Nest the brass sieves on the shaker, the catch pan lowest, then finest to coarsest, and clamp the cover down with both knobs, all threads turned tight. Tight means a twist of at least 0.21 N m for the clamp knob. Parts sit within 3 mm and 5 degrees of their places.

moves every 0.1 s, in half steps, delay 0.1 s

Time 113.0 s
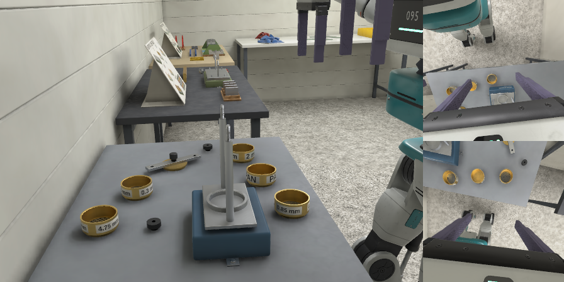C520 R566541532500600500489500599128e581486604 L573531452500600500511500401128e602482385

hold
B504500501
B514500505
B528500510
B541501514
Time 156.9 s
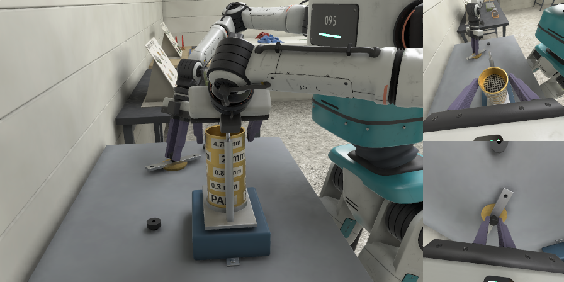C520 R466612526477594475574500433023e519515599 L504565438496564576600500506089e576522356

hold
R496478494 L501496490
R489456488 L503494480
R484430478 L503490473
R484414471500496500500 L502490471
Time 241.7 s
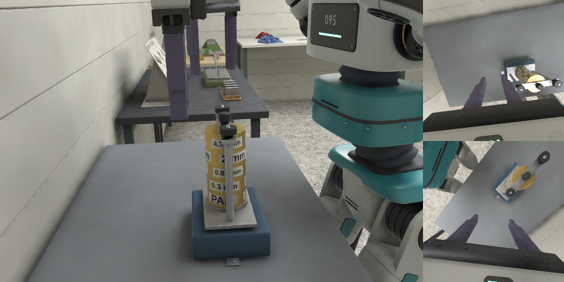C520 R500539479500600500421501439090e525458548 L487539393500600500494500600044e555496371

hold
hold
hold
hold
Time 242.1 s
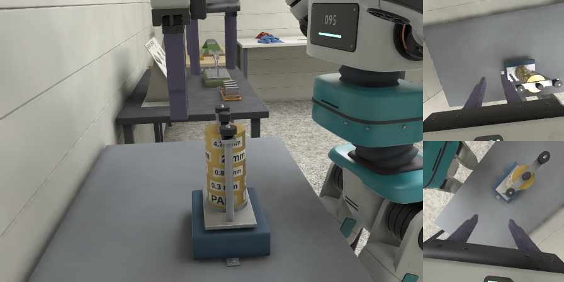C520 R500539479500600501421501439090e525458548 L487539393500600500494500600044e555496371

hold
hold
hold
hold
hold
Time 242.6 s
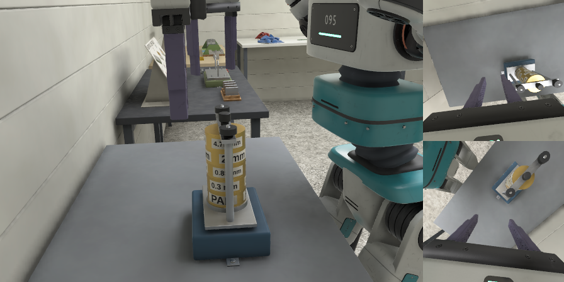C520 R500539479500600501421501439090e525458548 L487539393500600500494500600044e555496371

done
